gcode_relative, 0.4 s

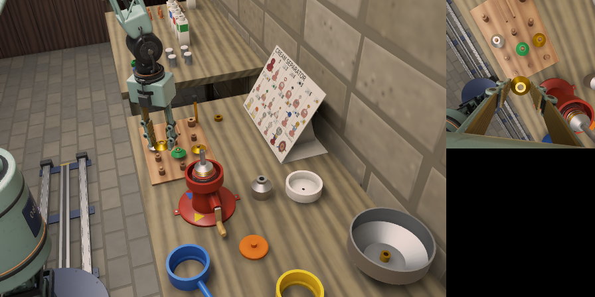R 559 111 165, 0 1 -100, 82 -58 0, 56. Camera 487 -977 974, 20 76 -62, 96 -28 -4

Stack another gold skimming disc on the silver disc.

G91 G1 X33.9 Y-57.2 Z62.0 A0.0 B0.0 C0.0 S51.9
